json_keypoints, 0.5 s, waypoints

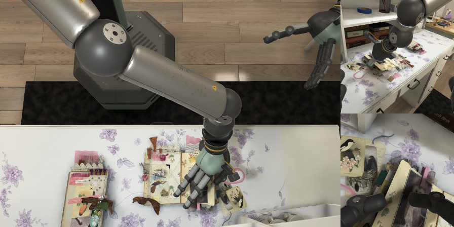R 735 -229 41, 47 -48 -75, -32 -88 36, 24, tips 0 -22 129, 23 101 131, 0 20 130, -23 101 131. L 651 110 243, -7 -98 -20, -100 5 8, 126, tips 0 76 145, 23 -74 147, 0 -74 147, -23 -74 147. Camera 653 -313 929, -17 17 -97, 71 71 0
{"right": {"points": [679.0, -172.2, 130.5, 741.9, -210.0, 33.1, 728.0, -248.7, 49.1], "thumb": [0.0, -22.0, 129.1], "index": [23.0, 101.0, 130.7], "middle": [0.0, 19.7, 130.3], "ring": [-23.0, 101.0, 130.7]}, "left": {"points": [659.0, 227.8, 266.8, 578.3, 114.1, 249.0, 723.7, 106.6, 237.4], "thumb": [0.0, 75.8, 144.9], "index": [23.0, -74.1, 146.5], "middle": [0.0, -74.1, 146.5], "ring": [-23.0, -74.1, 146.5]}}

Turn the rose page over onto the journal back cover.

{"right": {"points": [667.7, -183.9, 163.7, 730.5, -221.8, 66.3, 716.6, -260.4, 82.2], "thumb": [0.0, -22.6, 129.0], "index": [23.0, 103.3, 128.4], "middle": [0.0, 20.0, 130.5], "ring": [-23.0, 103.3, 128.4]}, "left": {"points": [658.9, 227.4, 267.0, 578.2, 113.8, 249.2, 723.6, 106.3, 237.4]}}
